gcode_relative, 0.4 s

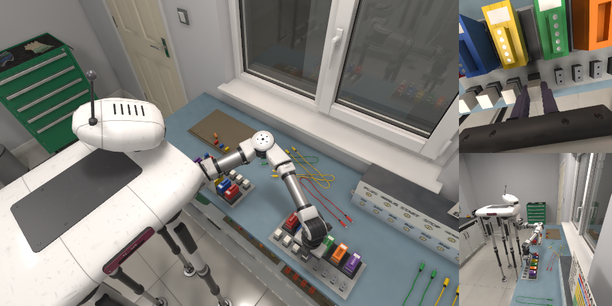R 425 -469 56, 0 0 -100, -1 -100 0, 21. Base. Camera 6 -587 1127, 43 51 -75, 67 -73 -10

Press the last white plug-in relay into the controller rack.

G91 G1 X0.5 Y0.0 Z-12.2 A0.0 B0.0 C0.0 S0.0
